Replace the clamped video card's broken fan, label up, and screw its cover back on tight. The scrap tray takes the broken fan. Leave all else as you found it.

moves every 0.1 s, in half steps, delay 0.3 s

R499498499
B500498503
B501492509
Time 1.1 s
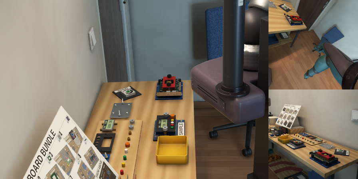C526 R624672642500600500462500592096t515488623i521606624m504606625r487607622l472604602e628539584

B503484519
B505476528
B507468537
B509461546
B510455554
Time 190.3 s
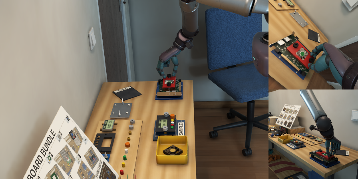C526 R522713723500600501403500477029t515525624i523569626m506569625r490540566l479540559e543599667

R504498501498344500500
R503498503500344500500
R502500500500344500500
R502500500500346498500
R500498498500346498500
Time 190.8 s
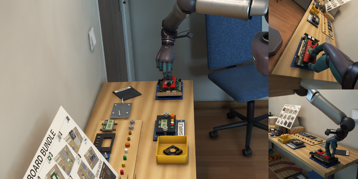C526 R522713723499600500480500402029t515525624i523569626m506569625r490540566l479540559e544614678

R499498496500346498500
R499498496500346500500
R499498496500346500500t500501500i500499500m500499500
R501498496500346498500t501506499i500496499m500497499r500500499
R501496496500344498500t500504500i500497500m500497500r500501500
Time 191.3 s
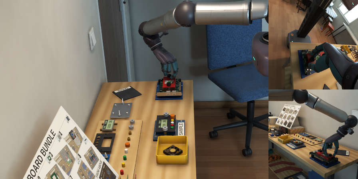C526 R522713723499600500579501439029t515525624i523569626m506569625r490540566l479540559e541625671

R502496499502346499500t501505499i500497499m500497499
R502494499502354500500t500502500i500496500m500496500r500500501
R504496499502376499500t500503500i500496500m500496500
R506496499502404499500m500496501
R504498499502442500500t500502501i500501500m500501500
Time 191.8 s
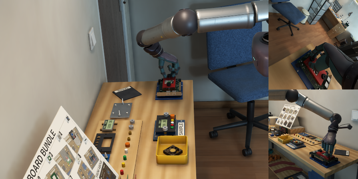C526 R522713723499600499590501544020t515530624i523565625m506565625r490541566l479540559e537624641

R502498499502472500500t500503501i500501500
Rt500504500
Rt500505498i500496499m500495499r500500499
Rt501510496i499493498m500491498r500500497l500500498
Rt501511496i499492498
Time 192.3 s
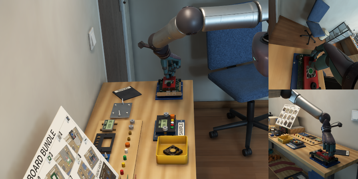C526 R522713722501600500554500584016t515533625i523563625m506564625r490540566l479540559e539617627

R504498501500500502500t501512496m499492497r500500497l501500497
R504498501500504502500r500500497
R502500500500522502500r500500497l501501498
R501500502500550500500r500500497l500500498
R501500502500586500500
R501500502500616500500m500495498r500500497l500500498
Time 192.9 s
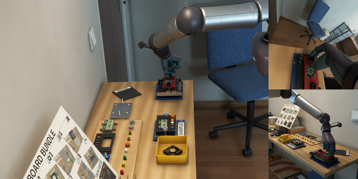C526 R522713722500600500554500584012t516534624i523561625m506561625r490540562l479540556e539617626

R501500502500638500500t501512496i499494498m500494498l500501498
R501500502498648500500t502514495i499493498m500493497r500501498l500501498
R503500503498652500500t502516494i499492497m500492496l500501498
R503500503498654500500t502517494m500491496r499501499
R504498501498656500500i498492497r499501499l500501499
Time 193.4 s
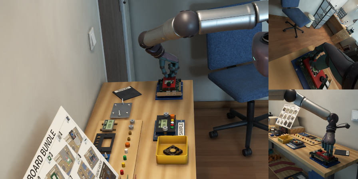C526 R522713723499600501593500537011t515535624i524561625m506560625r490540558l479540553e537624639

R504498501498656501500m500492497
R504498501498656501500
R504498501498656501500t503517494r500502499
R504498499498658501500
R502498499498658501500
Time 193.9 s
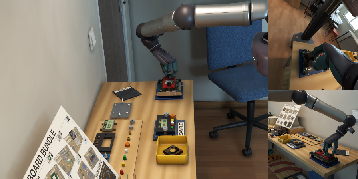C526 R522713723500600501575501434010t514535624i524560625m506560624r490541557l478542551e541626670

R502498499500658502500
R502498499500656502500
R503498497500656500500
R503498497500656500500
R500498498500656500500e494430439
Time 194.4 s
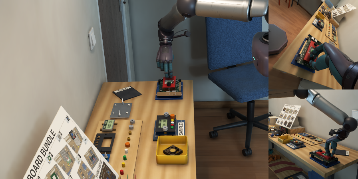C526 R523713723501600500473500404010t514535624i524560625m506560625r490543556l478542551e544616678

R501498496502656500500
R500498498502654500500
R500498498502654499500e494448398
R502498499500654498500
R500498498500656498500
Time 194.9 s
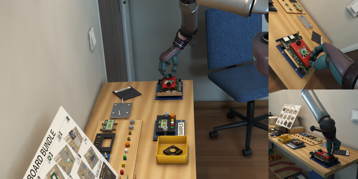C526 R523713723500600499401500483010t515534624i523560624m506559624r490543556l478542551e543601669

R502498499502656500500
R500498498502656500500
R500498498502656499500t504519493
R500498500500656498500e491524479
R500500500500656498500
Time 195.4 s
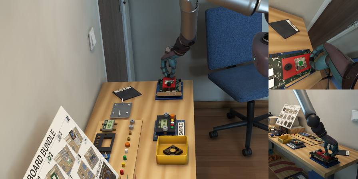C526 R522713723500600499442501581011t515533624i523559624m506559624r490543556l478542551e543591650

R500498500500656498500
R500498500499654498500e485562562
R500498502499654498500
R500498502498650500500
R501498502499644498500t502513496i499494499m500495498
